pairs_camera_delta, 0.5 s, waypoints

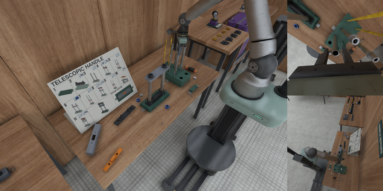R 248 -309 1193, 0 67 74, -2 -74 67, 41. Base. Camera 1633, 0 -67 -74

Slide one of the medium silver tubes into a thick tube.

position x=+0 y=+0 z=+1 rotation rx=+0.1 ry=+0.0 rz=+0.1 grip=-39
